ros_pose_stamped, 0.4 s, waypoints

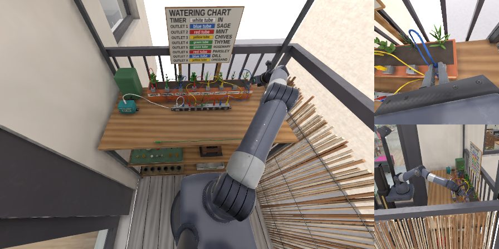R 757 -333 154, 68 18 -71, 25 -97 -1, 11. Base. Camera 14 149 697, 58 -2 -81, -4 -100 0
pose: {position: {x: 0.7570, y: -0.3325, z: 0.1541}, orientation: {x: -0.917, y: -0.113, z: -0.378, w: 0.053}}
gripper: {position: 0.0112}
base: {forward: 0.0000, left: 0.0000, turn_left: 0.000}

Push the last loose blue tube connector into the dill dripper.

pose: {position: {x: 0.7592, y: -0.3382, z: 0.1539}, orientation: {x: -0.917, y: -0.113, z: -0.379, w: 0.053}}
gripper: {position: 0.0000}
